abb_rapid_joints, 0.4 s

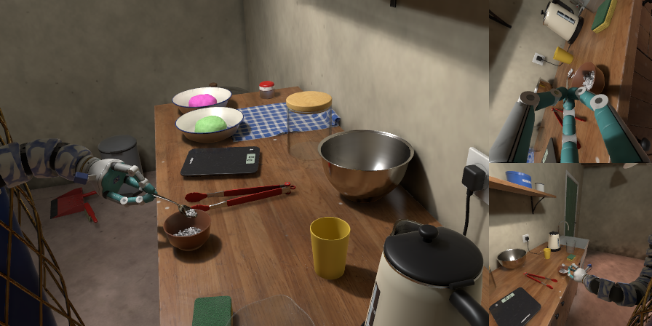R joints -98 -1 -6 27 -89 -30 -103, 355 251 109, 96 15 -23, -23 1 -97, 0, tips 0 -13 145, 5 0 147, -5 0 147. Torso joints 775. Camera 1016 -288 594, -53 72 -46, 83 56 -8
MoveAbsJ [-97.7,-1.0,-6.2,27.0,-88.8,-29.5,-102.6], vmax, fine, tool0;
g_MoveTo 0.0;
Set_thumb [0.0,-12.9,145.1];
Set_index [5.3,0.2,147.0];
Set_middle [-5.3,0.3,147.0];
Set_torso [775.0];

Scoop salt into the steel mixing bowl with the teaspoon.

MoveAbsJ [-100.5,-0.9,-1.7,23.8,-93.1,-29.9,-90.3], vmax, fine, tool0;
g_MoveTo 7.8;
Set_thumb [0.0,-2.5,140.1];
Set_index [-14.6,-8.5,133.9];
Set_middle [14.6,-8.4,133.9];
